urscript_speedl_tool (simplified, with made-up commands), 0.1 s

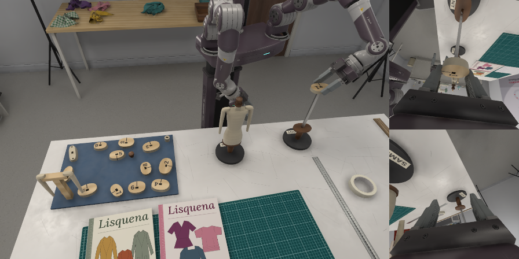R 263 819 883, 63 78 -3, 23 -15 96, 74. L 526 634 835, -66 74 -8, 12 0 -99, 55. Base. Camera 975, 1 73 68, 100 -1 0

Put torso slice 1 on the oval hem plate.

right: speedl(in_tool([0.225, -0.129, -0.087, 0.42, 0.01, 0.77]), a=5)
right: rq_move(55)
left: speedl(in_tool([0.077, -0.003, 0.089, 0.00, 0.00, 0.00]), a=5)
left: rq_move(131)
set_base([0.000, 0.000, 0.00])
